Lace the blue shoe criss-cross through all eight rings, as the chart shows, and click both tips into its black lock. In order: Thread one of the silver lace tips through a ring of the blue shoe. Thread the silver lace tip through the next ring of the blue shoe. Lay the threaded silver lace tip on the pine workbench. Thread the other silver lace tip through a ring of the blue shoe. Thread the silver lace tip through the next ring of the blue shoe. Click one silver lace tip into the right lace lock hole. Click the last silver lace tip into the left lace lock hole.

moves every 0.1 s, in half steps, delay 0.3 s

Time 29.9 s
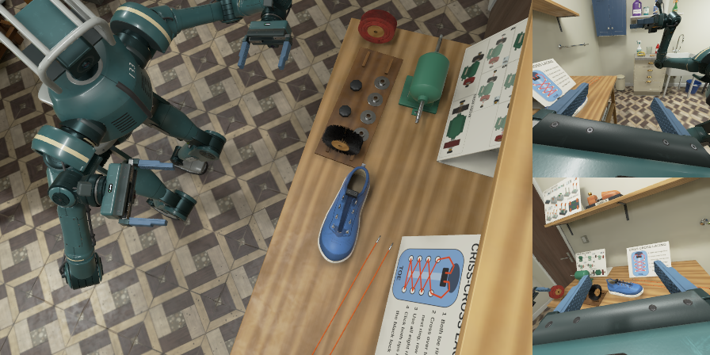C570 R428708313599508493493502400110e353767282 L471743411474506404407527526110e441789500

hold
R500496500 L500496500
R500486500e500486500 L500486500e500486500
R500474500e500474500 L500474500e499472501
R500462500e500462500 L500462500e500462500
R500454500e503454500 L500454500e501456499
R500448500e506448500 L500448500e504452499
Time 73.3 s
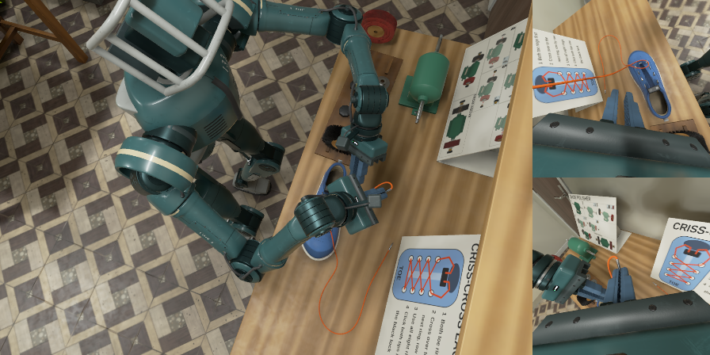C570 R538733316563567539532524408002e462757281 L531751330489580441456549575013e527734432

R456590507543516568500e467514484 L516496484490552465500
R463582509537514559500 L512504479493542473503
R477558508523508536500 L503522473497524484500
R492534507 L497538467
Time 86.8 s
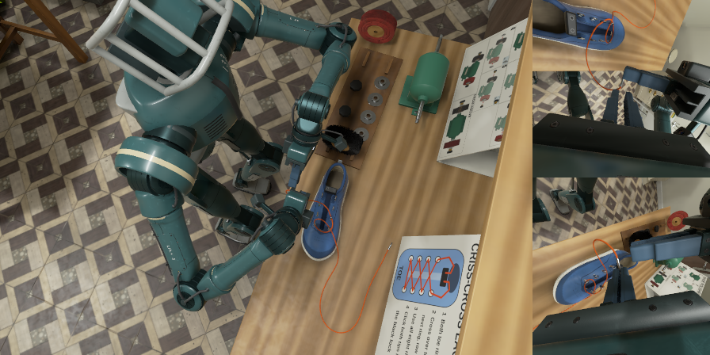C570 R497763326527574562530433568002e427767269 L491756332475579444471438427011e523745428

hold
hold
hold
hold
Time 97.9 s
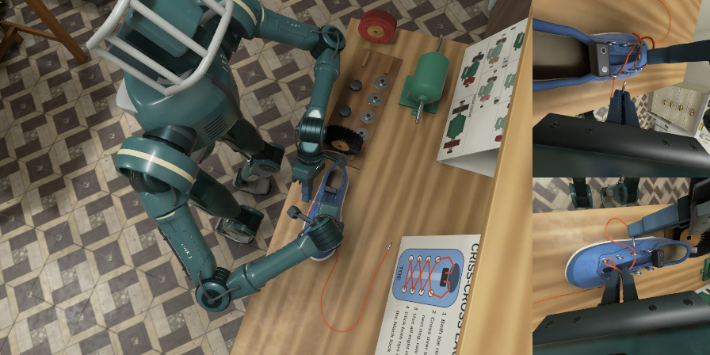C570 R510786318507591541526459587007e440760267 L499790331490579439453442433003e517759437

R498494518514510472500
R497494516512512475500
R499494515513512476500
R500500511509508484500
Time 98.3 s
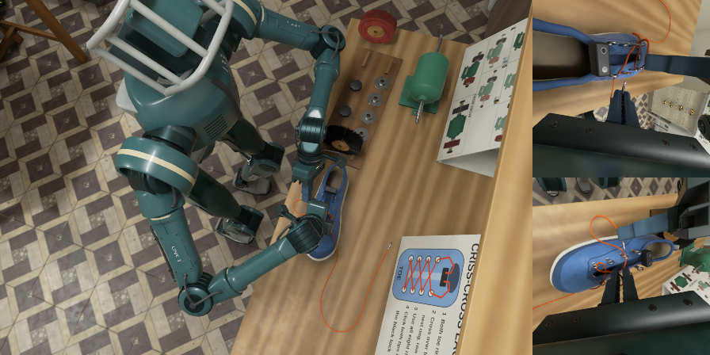C570 R509784321529583548523445580007e428763265 L499790331490579439453442433003e517759437

R499504504504502492500
R500504500
R500502500
hold
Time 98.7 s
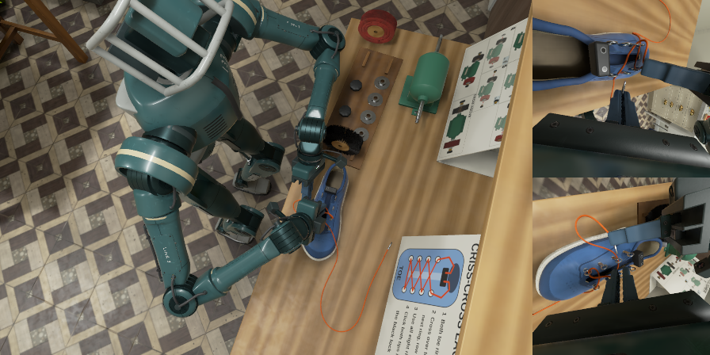C570 R509784324542575551521438575007e421764265 L499790331490579439453442433003e517759437

hold
R501504502 L504500499499500498500
R504508505500502500500 L506500498
R507512508 L509498497
R508514510 L513498494
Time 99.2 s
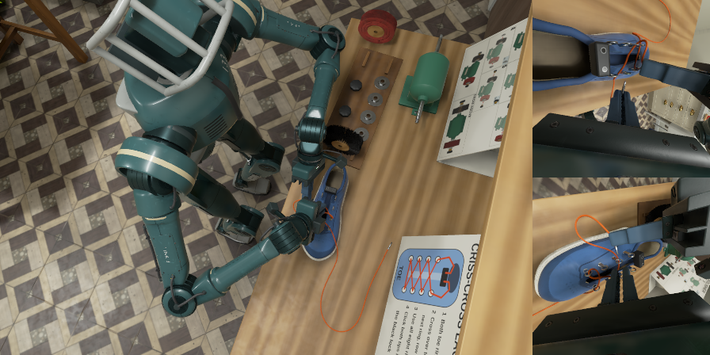C570 R509785324542575551521437575007e420765265 L499790330491579439453443433003e517759437

R507514508 L513498494
R506510506 L513496494
R504506505 L513496494
L513496494
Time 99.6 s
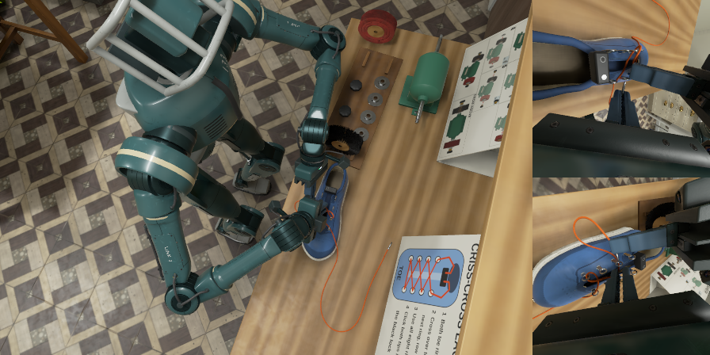C570 R510788325542575551521437575007e422766267 L502789329491579439453443433003e518758436

L509498497
L508498497
hold
hold
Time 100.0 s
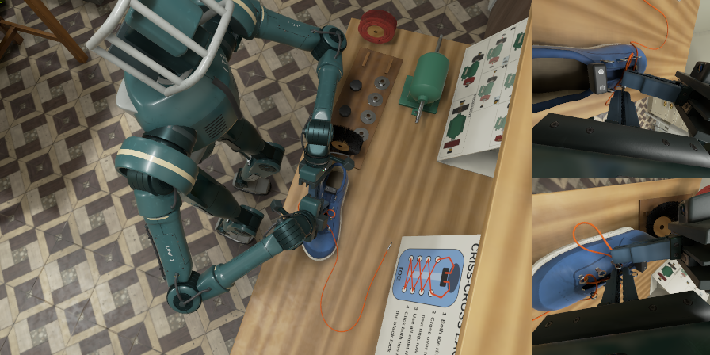C570 R511788326542575551521437575007e422767267 L504789328491579439453443433003e518758435

hold
R500500500500500500493
hold
hold
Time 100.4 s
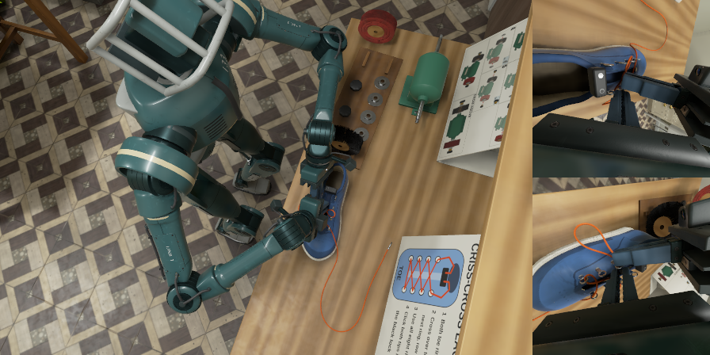C570 R511788326542575551521437575007e422767267 L505788328491579439453443433003e518757435

hold
L500500500500500500510
L500500500500500500506
hold
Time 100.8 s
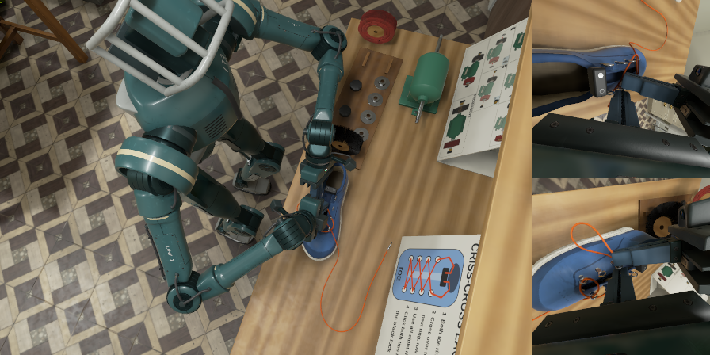C570 R511788326542575551521437575002e422767267 L505789328491579439453443433003e518758435

hold
L499496504
L499490509
L498482518
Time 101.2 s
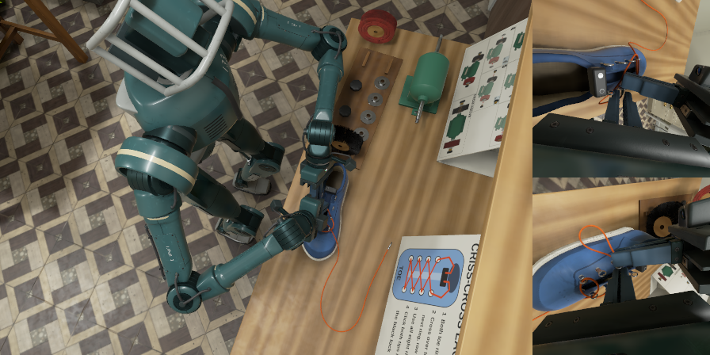C570 R511788326542575551521437575002e422767267 L505788328491579439453443433008e518757435

L497472527
L498474524
hold
L501498502
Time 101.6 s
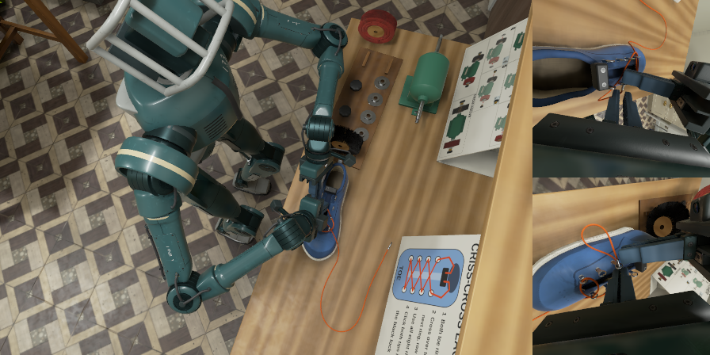C570 R511788326542575551521437575002e422767267 L504785332491579439453443433008e519756438

hold
hold
hold
hold
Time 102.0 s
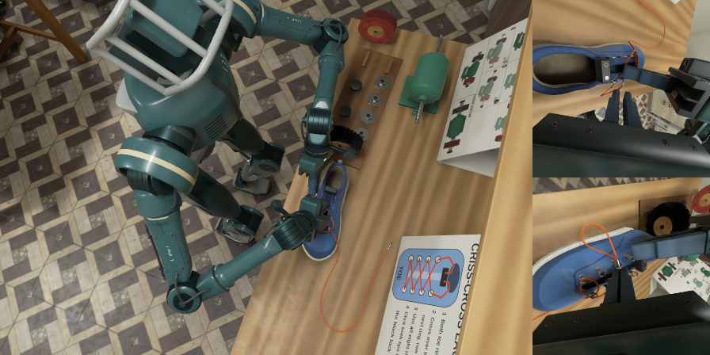C570 R511788326542575551521437575002e422767267 L504783333491579439453443433008e519755439

hold
R504500499497498492500 L501494504
R508500497493498486500 L501488508
R509496497488502479500 L502484512
R509492495486504473500 L501480516
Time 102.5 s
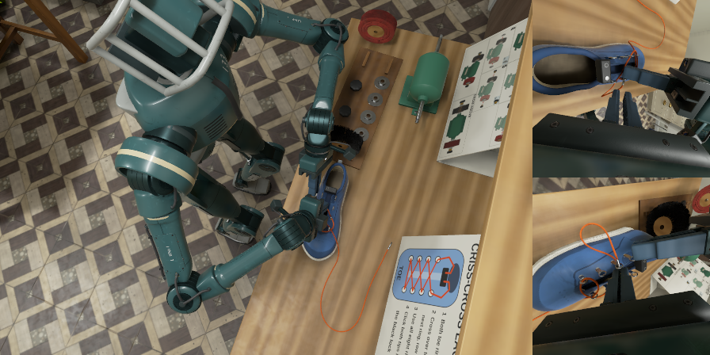C570 R511788326543575551521437575002e422767267 L504783333491579439453443433008e520755440

R510486492488506472500 L502478518
R511482490491508475500 L504478518
R514478487496512482500 L504480518501504497500
R519474483503516490500e497510510 L505482520501508496500
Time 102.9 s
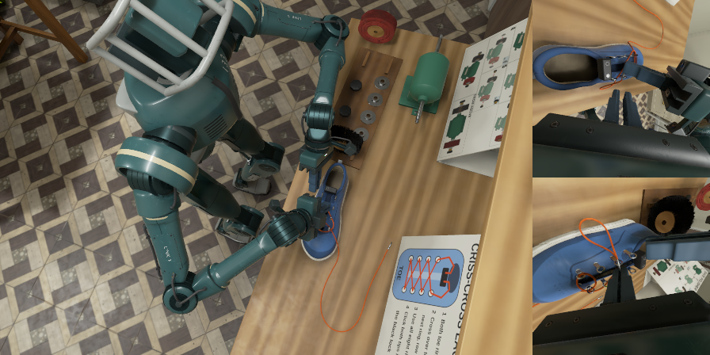C570 R513787325556571544511442580002e417767267 L504779336491579439453443433008e520753443

R528458488518524502500 L507484519499512492500
R536438494534534512500 L507486519500516489500
R542422498545540518500 L507488519500516487500
R545416501550542523500 L507488519500516487500
